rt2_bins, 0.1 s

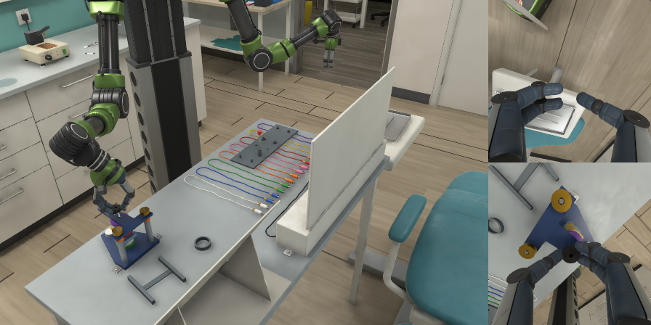R 545 -443 153, 0 0 -100, -42 -91 0, 18, tips 0 -18 144, 12 16 146, -12 18 146. L 163 709 181, 0 0 -100, -60 80 0, 17, tips 0 18 130, 12 -17 131, -12 -16 130. Base. Camera 1532 -634 909, -71 44 -55, 55 84 -3

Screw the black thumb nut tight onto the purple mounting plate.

0 128 129 126 126 129 128 248 128 128 128 128 128 127 128 127 127 128 128 128 128 128 128 220 128 128 128 128 128 128 128 128 128 128 128 128
